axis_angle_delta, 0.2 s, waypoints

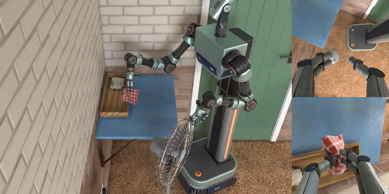R 552 -274 974, 12 19 -97, 50 84 22, 1, tips 0 -14 145, 12 5 146, -12 4 147. L 275 180 942, 10 -26 -96, -99 7 -12, 42, tips 0 30 146, 12 -29 146, -12 -29 147. Base. Camera 1166 1379 2322, -32 -71 -63, -91 41 -1

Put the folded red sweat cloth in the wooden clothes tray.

right position: 5.4 -0.2 0.0; rotation: -0.31 -0.29 -0.90 2.1; gripper: 0.0; thumb: 0.0 1.1 -0.5; index: 0.0 -0.8 -0.4; middle: 0.0 -0.9 -0.4
left position: -0.1 0.0 0.0; gripper: 4.2; thumb: 0.0 0.0 -0.1; index: 0.0 0.0 0.0; middle: 0.0 0.0 0.0
base: 0.0 0.1 0.0
